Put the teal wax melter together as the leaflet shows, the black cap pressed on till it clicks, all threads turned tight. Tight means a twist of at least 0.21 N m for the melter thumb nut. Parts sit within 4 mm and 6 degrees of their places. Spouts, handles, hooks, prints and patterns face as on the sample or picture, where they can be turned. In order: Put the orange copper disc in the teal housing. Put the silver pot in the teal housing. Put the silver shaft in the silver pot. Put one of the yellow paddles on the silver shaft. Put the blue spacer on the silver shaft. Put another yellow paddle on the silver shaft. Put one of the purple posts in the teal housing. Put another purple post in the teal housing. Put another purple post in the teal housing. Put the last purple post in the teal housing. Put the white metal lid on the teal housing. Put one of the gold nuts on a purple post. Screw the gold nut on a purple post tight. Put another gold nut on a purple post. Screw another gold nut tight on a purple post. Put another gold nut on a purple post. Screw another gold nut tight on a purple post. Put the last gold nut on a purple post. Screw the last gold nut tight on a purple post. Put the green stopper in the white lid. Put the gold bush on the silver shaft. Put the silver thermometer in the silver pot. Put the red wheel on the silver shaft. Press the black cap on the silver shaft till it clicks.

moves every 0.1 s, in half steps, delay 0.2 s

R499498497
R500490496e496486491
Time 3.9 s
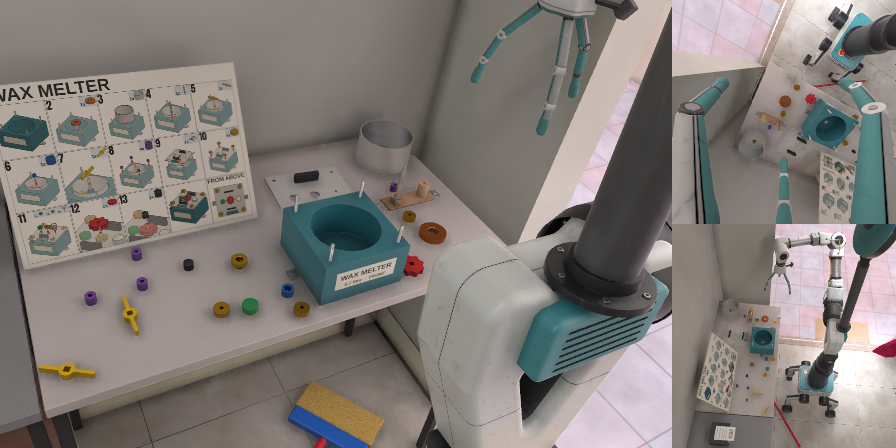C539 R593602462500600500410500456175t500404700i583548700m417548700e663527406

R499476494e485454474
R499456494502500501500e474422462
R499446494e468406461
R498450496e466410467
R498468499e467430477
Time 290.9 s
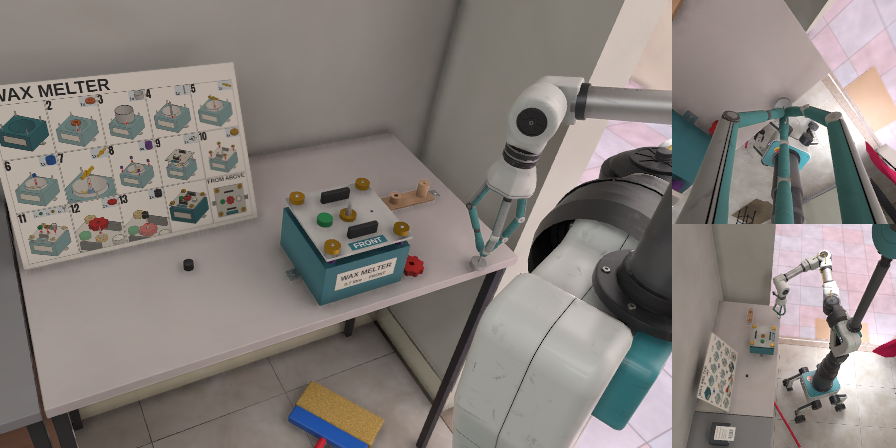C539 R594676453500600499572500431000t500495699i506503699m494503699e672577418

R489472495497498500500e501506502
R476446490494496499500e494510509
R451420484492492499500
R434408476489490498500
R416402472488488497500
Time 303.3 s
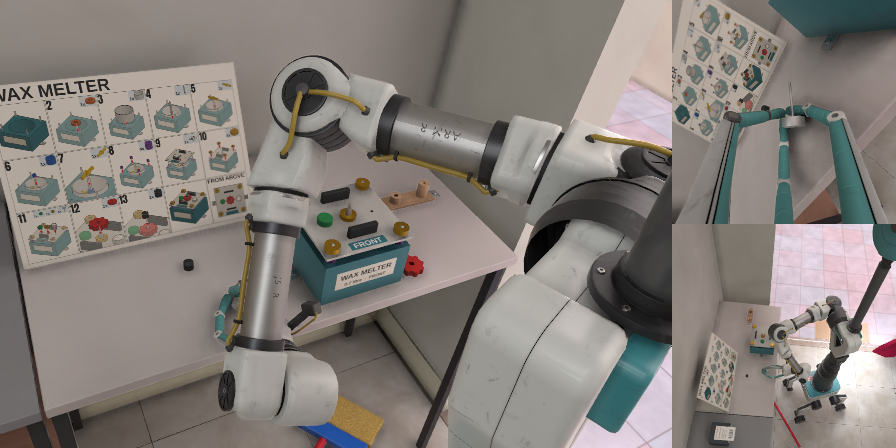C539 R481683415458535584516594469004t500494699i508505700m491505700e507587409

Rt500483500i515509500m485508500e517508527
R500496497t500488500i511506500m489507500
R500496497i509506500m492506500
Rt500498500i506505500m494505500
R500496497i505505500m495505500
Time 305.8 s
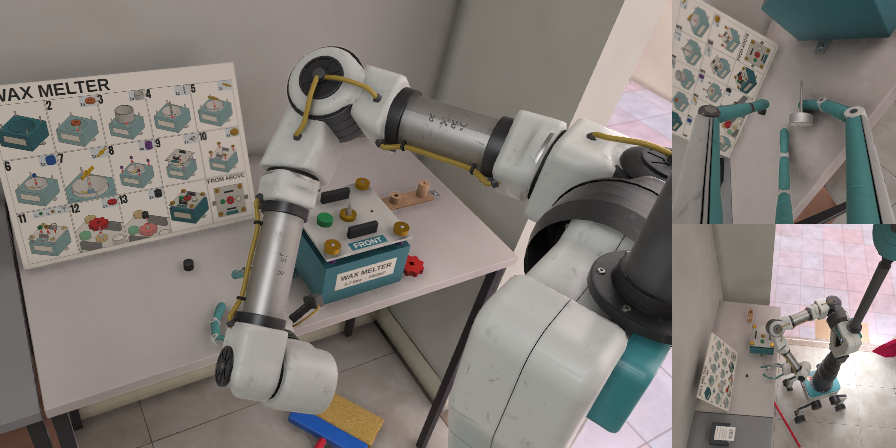C539 R483682415464542583516591461051t500468700i527516699m472517700e511587417

R512500499499546496500i502502501
R512500499503546498500m500502500e492526481
R510500497506548498500e480514465
R509500491510546497500i502502500e469502451
R503502488513546498500e464502437
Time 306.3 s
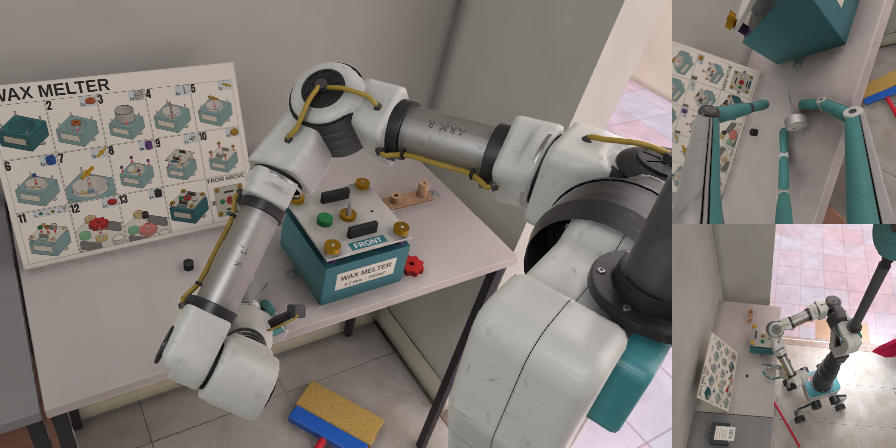C539 R488682415497545589503589455051t500468700i527516700m472515699e512593417

R498502484516544498500e461504425
R492502479518540497500e461506419
R488500469514530499500e467506423
R484498465510518500500m500504501e474506437
R487498472i500502500e485502459
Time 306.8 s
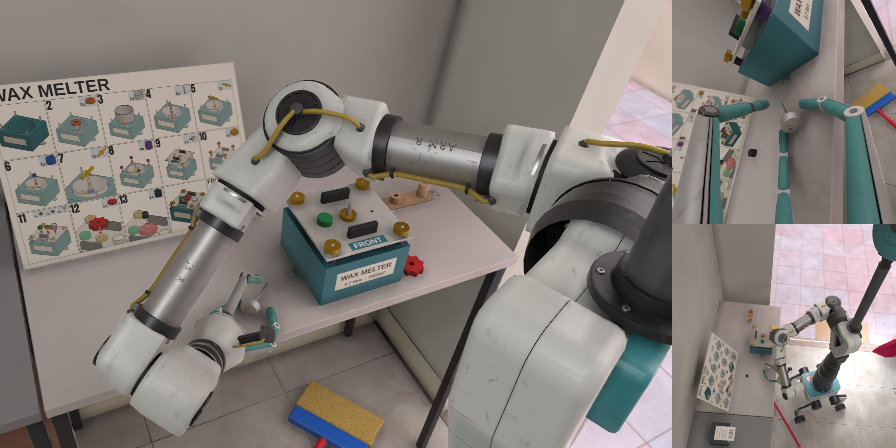C539 R490682413526536590491593465052t500468700i529516700m472515699e505594404

R493498483
hold
Rm499503500
hold
Rt500502500i499500500m501501500
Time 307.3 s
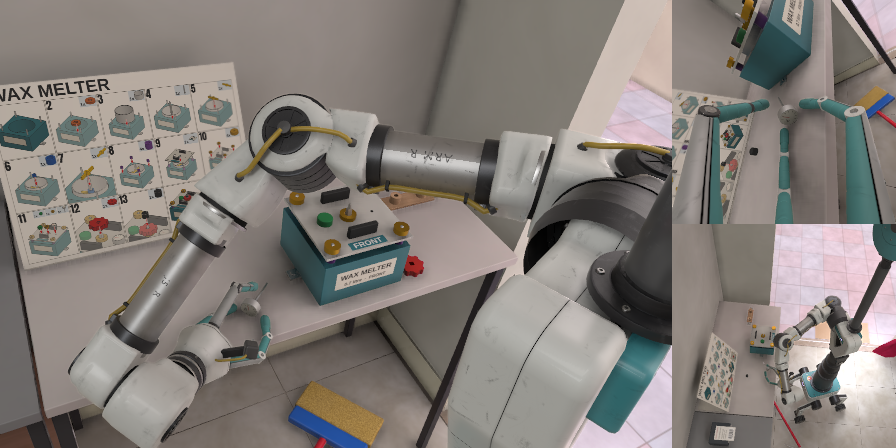C539 R488682409531534589489594468052t500468700i529517700m473517700e502594396

R500500500t500505500i496498500m504498500
R501500502t500506500i496497500m505497500
R501502502t500506500i496497500m505497500
Rt500506500i496497500m505497500
R502502499t500506500i495498500m505497500
Rt500506500i495498500m505497500
Rt500506500i495498500m505497500
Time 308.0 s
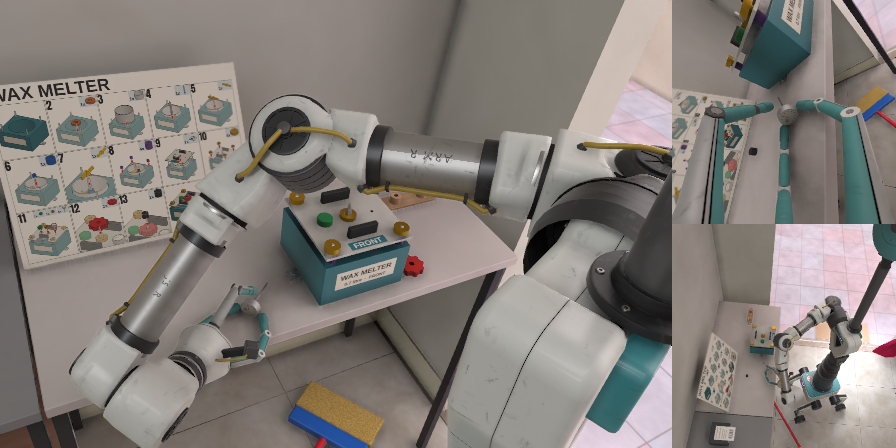C539 R488683409530534589489594468039t500475700i524514700m478513700e502595396

R502500499t500506500i499500500m501499500
Rt500502499i497499499m504498499
Rt500507497i490495497m511494496
Rt500512495i484491494m517491493
Rt500514495i481490493m520489492
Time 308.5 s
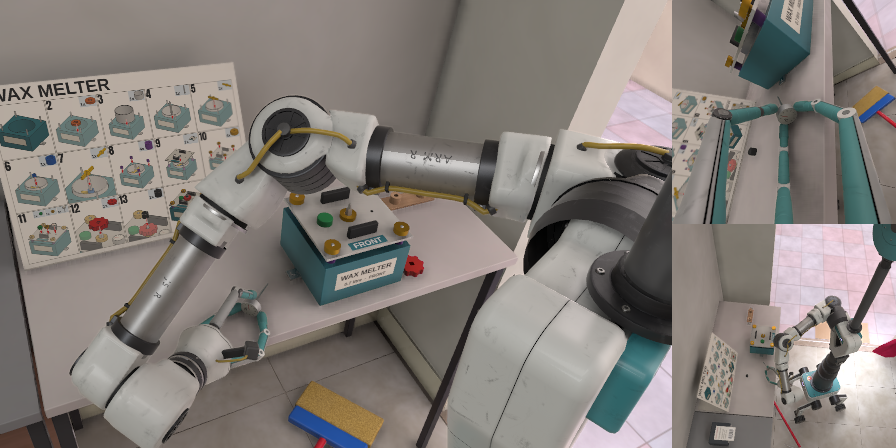C539 R488683409530534589489594468029t500482700i521511700m481511700e502595396

R500500497m519490493
Ri481491494
hold
hold
R503480500491498491500
R506458505483494483500
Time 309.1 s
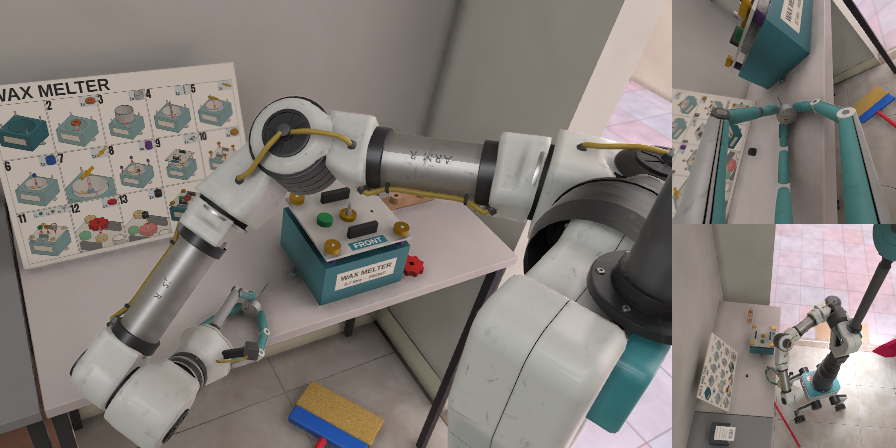C539 R488683410530533589489594468026t500483699i520510699m483509699e502595396

R510442510474490474500
R515436514471488469500
R518436514468486466500
R519438516468486466500
R520438518468484466500e529426551
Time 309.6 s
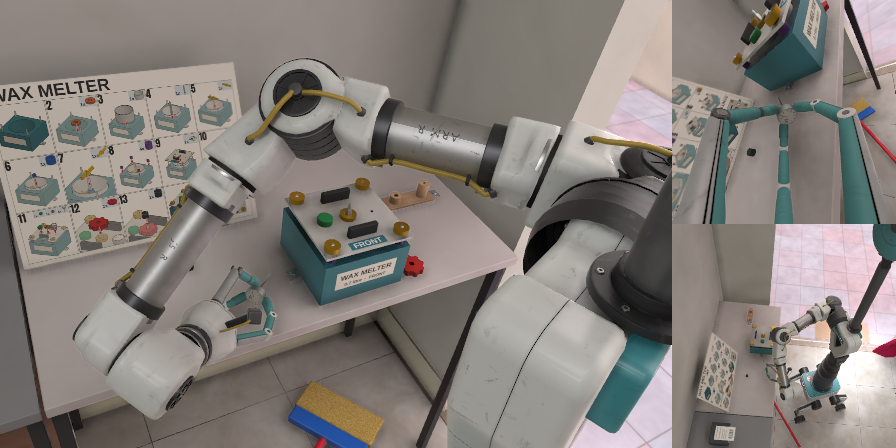C539 R490675411531542585505589455026t500484698i520511699m483510699e504586403

R520440518467484467500e530414542
R521440519467482467500e533416538
R521440519468482469500m519491493
R521440519468480469500
R521440519466480470500
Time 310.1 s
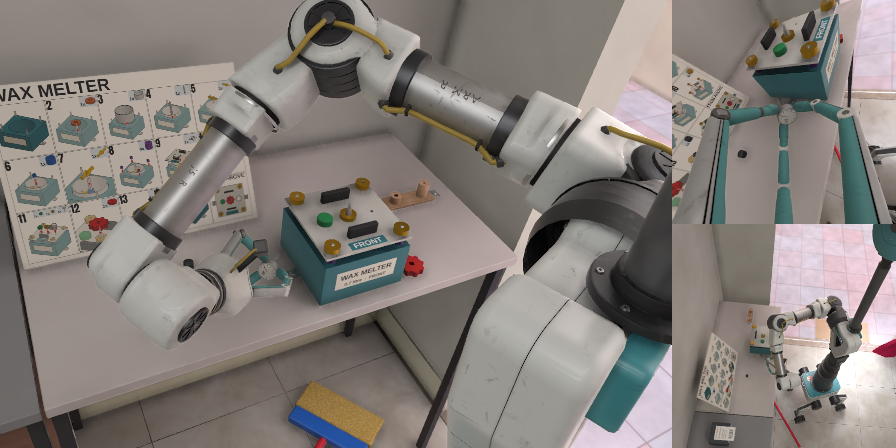C539 R494665414532553579529574439026t500484698i520511699m483510699e510569413

R521440519466478470500
R521440519467478472500
R521442519467476472500
R522442521468476473500i480492493
R525444521467474475500
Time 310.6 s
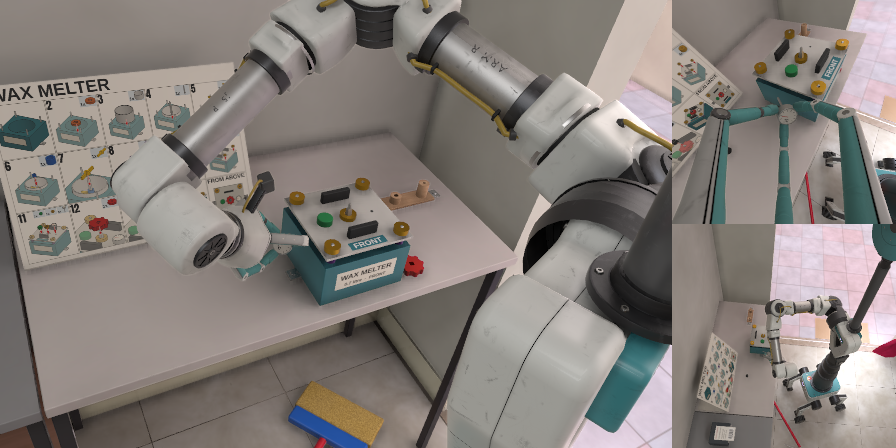C539 R498654418533564569552549430026t500484698i520511699m483510699e521557424

R525444524467474475500e571446540
R529448526467474475500e573438533
R530450528468472476500e576446534
R534456530466472477500t500511497m520492493
R536462533466470477500
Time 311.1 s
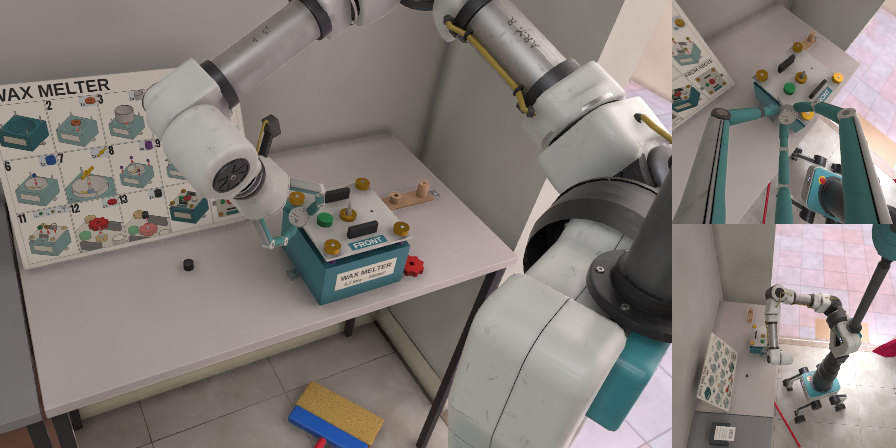C539 R504642423534574558573518434026t500484698i519511699m482510699e535546433

R540468538466470480500
R543474538466470480500
R544478540467470482500
R545482539467468482500
R544486540467466485500
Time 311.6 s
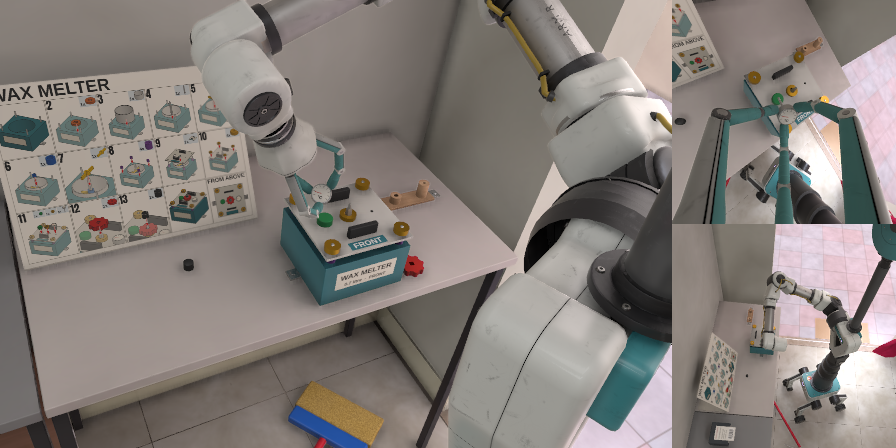C539 R512636430534582546586492450026t500484698i519511699m483510699e553542442

R545488542467466485500
R545490542467466485500
R546490540468466486500
R545492542466466487500e586520524
R545494542467466489500e587522521
